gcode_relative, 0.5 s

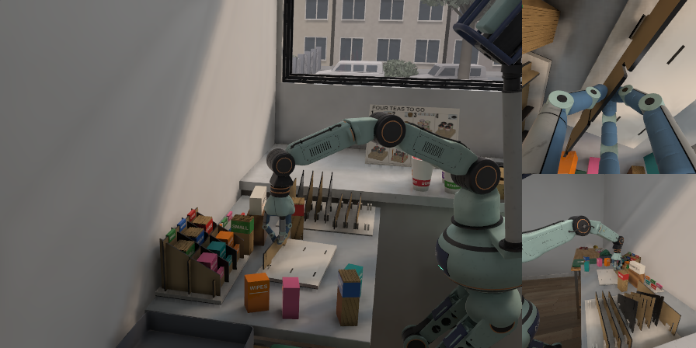R 610 216 71, 0 0 -100, -97 23 0, 0, tips 0 -10 146, 4 4 145, -6 4 145. Base. Camera 542 1759 750, 8 -95 -29, -100 -8 1

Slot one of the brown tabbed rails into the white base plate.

G91 G1 X0.8 Y0.4 Z-12.5 A0.3 B0.0 C0.6 S22.1
